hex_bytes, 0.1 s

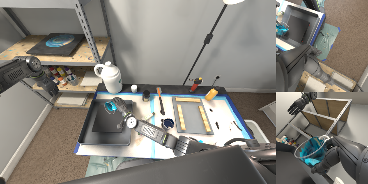R -156 622 366, -51 64 57, -34 -76 55, 65, tips 12 -3 105, 18 78 106, 3 72 106, -11 72 103, -23 73 92. L -559 492 392, -63 73 26, -64 -68 35, 81, tips 12 10 103, 18 -86 105, 3 -90 106, -10 -90 102, -24 -86 87. Base. Head -10 53. Camera 754, 0 79 61, 100 0 0

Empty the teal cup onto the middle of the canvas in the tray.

8177F18187D97C87925FD800800800800800800800800800800800800800800800800800800800800800000800800800800800800800800800800800800800800800800800800800800
